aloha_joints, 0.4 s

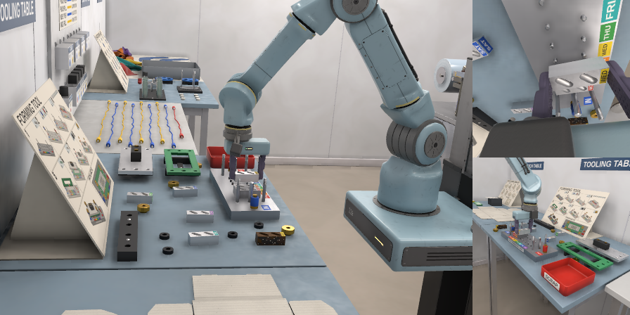R joints -18 32 -27 116 13 43 52, 506 -21 68, 0 0 -100, -100 -2 0, 57. Torso joints 510. Base. Camera 748 1255 480, -18 -94 -27, -98 17 7
[-0.317, 0.558, -0.479, 2.032, 0.228, 0.749, 0.911, 0.79, 0.510, 0.000, 0.000, 0.000]

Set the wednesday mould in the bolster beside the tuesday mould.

[-0.298, 0.572, -0.468, 2.019, 0.237, 0.755, 0.894, 0.66, 0.510, 0.000, 0.000, 0.000]
